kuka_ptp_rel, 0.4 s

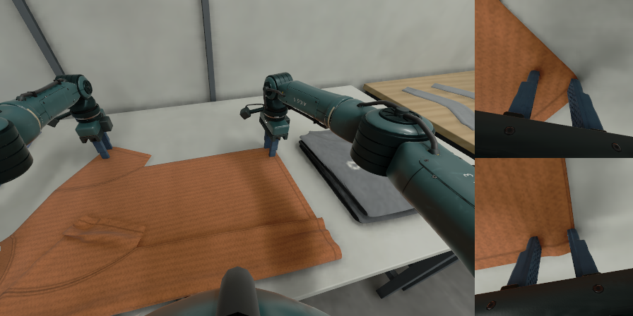R joints 85 3 -92 30 -90 84 -78, 632 -104 834, 0 0 -100, 97 26 0, 34. L joints 85 28 -96 20 95 -83 -84, 623 422 835, 0 2 -100, 97 24 0, 36. Torso joints 328. Base. Head 0 42. Camera 111 0 1262, 74 0 -67, 0 -100 0

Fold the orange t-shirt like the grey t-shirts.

R: PTP_REL {A1 -0.02, A2 0.84, A3 0.15, A4 1.52, A5 0.10, A6 -0.18, A7 0.57}
R: GRIP(30.4)
L: PTP_REL {A1 -0.03, A2 1.59, A3 0.01, A4 3.02, A5 -0.14, A6 0.42, A7 1.48}
L: GRIP(30.2)
